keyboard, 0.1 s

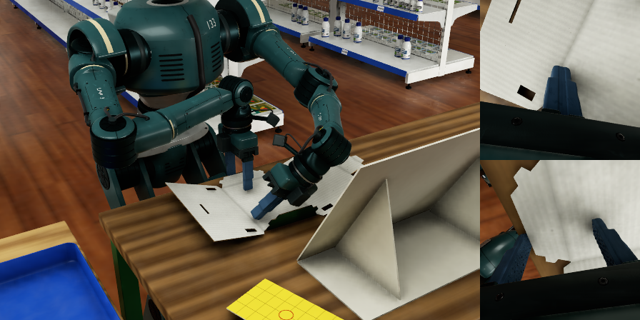R -17 650 1202, 1 100 -3, 45 -4 -89, 75. L 23 648 1043, -68 73 4, 61 54 58, 0. Base. Camera 665, -1 45 89, 100 2 0

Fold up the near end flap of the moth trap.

R> f1 w1 x1
